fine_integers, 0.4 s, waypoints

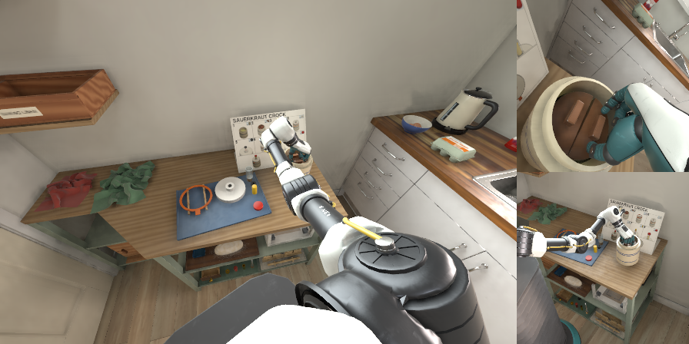R 494 -546 955, -4 1 -100, -38 -93 0, 32, tips 16 14 124, 15 79 125, 6 43 72, -10 41 61, -22 39 56. Base. Head -32 46. Camera 62 -48 1535, 59 -36 -72, -53 -85 0
49422,-54551,95548,-30773,6059,596,3200,1557,1421,12424,1526,7937,12549,631,4305,7188,-992,4069,6095,-2196,3890,5588,0,0,0,-5566,8045

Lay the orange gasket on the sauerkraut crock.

50180,-53543,99964,-31183,3577,598,2685,1556,1728,12427,1526,7620,12552,631,4301,7366,-992,4069,6595,-2096,3890,5988,2,-10,-6,-5557,8044
